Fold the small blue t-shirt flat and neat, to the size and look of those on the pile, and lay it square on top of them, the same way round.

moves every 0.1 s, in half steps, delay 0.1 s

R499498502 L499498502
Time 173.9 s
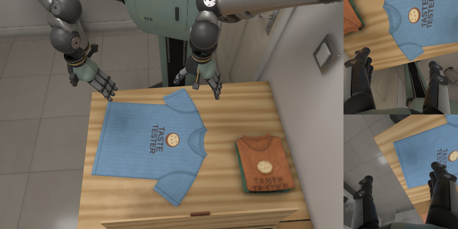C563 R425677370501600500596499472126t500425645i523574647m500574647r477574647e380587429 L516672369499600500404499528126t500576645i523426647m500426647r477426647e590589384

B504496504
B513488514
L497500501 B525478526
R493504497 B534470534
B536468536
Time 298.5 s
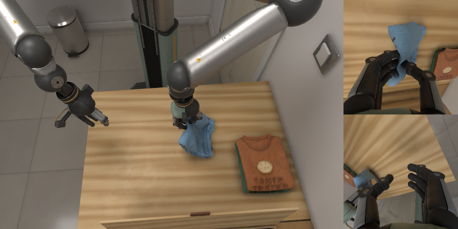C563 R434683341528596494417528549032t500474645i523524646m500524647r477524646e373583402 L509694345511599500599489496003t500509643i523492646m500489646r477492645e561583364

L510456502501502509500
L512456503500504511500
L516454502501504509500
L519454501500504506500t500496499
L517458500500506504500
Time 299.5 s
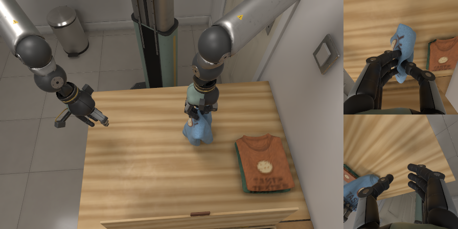C563 R434683341528596494417528549032t500474645i523524646m500524647r477524646e373583402 L519672344500600500598500482003t500509644i523493646m500488647r477493645e575577385

L522476498500514500500e507480516
L518480499500512500500e504480510
L515484500500512500500e500490506
L508490501e499496502
Le497496497
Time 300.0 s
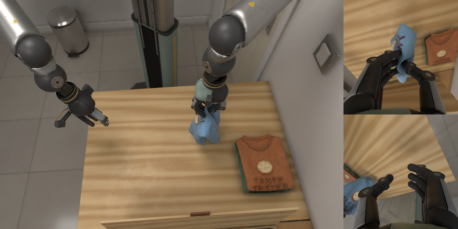C563 R434683341528596494417527549032t500474645i523524646m500524647r477524646e373583402 L524668343500600500596500471003t500509643i523493646m500488647r477493645e576574389

hold
hold
hold
hold
hold
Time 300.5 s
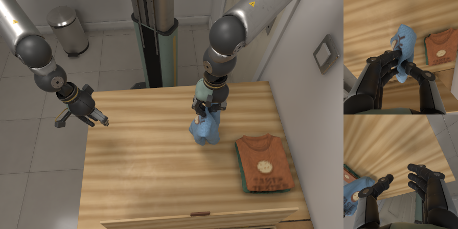C563 R434683341528596494417528549032t500474645i523524646m500524647r477524646e373583402 L524668343500600500596500471003t500509643i523493646m500488647r477493645e576573388

hold
hold
hold
hold
hold
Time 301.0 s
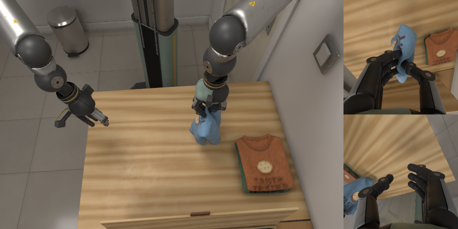C563 R434683341528596494417528549032t500474645i523524646m500524647r477524646e373583402 L524668343500600500596500471003t500509643i523493646m500488647r477493645e576573388

hold
hold
hold
hold
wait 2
L507496503500506500500
